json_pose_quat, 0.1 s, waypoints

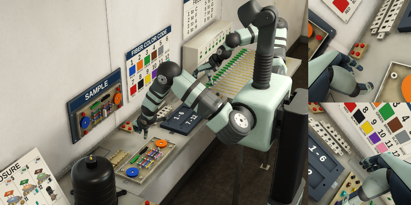R 429 -291 178, 0 1 -100, 100 0 0, 81, tips 13 -10 103, 18 89 104, 3 90 105, -11 90 102. L 540 90 55, 1 -12 -99, -90 43 -6, 18, tips 13 -19 105, 13 -64 106, 5 -36 62, -9 -34 55. Base. Camera -364 1410 1194, 46 -72 -52, -85 -52 -2
{"right": {"position": [0.429, -0.291, 0.178], "rotation": [0.002, -0.707, -0.708, -0.002], "gripper": 0.081, "thumb": [0.013, -0.010, 0.103], "index": [0.018, 0.089, 0.104], "middle": [0.003, 0.090, 0.105], "ring": [-0.011, 0.090, 0.102]}, "left": {"position": [0.540, 0.090, 0.055], "rotation": [0.025, 0.530, -0.846, 0.054], "gripper": 0.018, "thumb": [0.013, -0.019, 0.105], "index": [0.013, -0.064, 0.106], "middle": [0.005, -0.036, 0.062], "ring": [-0.009, -0.034, 0.055]}, "base": [0.000, 0.000, 0.000]}

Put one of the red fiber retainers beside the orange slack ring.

{"right": {"position": [0.428, -0.290, 0.178], "rotation": [0.000, -0.707, -0.707, 0.000]}, "left": {"position": [0.551, 0.085, 0.054], "rotation": [0.020, 0.500, -0.864, 0.051], "gripper": 0.015, "thumb": [0.013, -0.020, 0.104], "index": [0.013, -0.057, 0.106], "middle": [0.006, -0.036, 0.061], "ring": [-0.009, -0.034, 0.054]}, "base": [0.001, 0.000, 0.000]}
